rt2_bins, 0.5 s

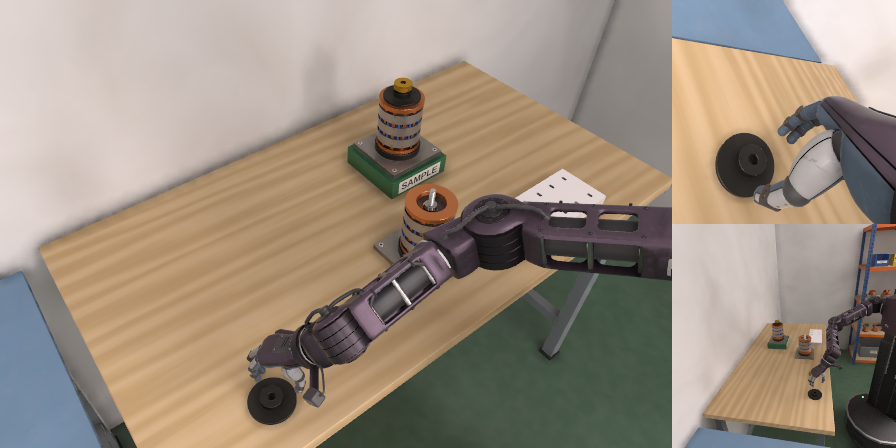R 654 -109 79, 3 -1 -100, 97 -24 3, 55, tips 12 5 104, 20 73 105, 5 73 105, -8 34 55, -18 33 50. Base. Camera 502 311 891, 10 -69 -72, -99 -14 0

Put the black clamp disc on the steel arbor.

0 127 128 129 128 128 128 81 128 128 128 128 128 128 128 128 128 128 128 128 128 128 128 143 129 127
